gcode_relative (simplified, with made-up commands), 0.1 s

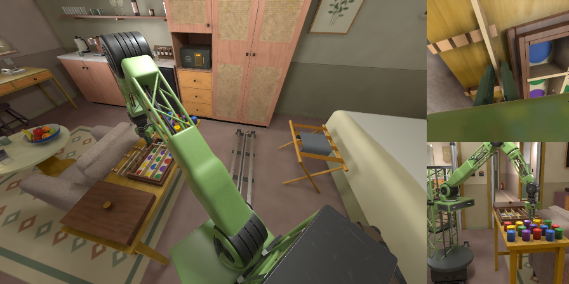R 884 90 20, 1 0 -100, -76 -65 -1, 16. Base. Camera 6 147 754, 58 -42 -70, -59 -81 0

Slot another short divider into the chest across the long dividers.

G91 G1 X0.2 Y0.5 Z-0.3 A0.0 B0.1 C0.0 S1.0
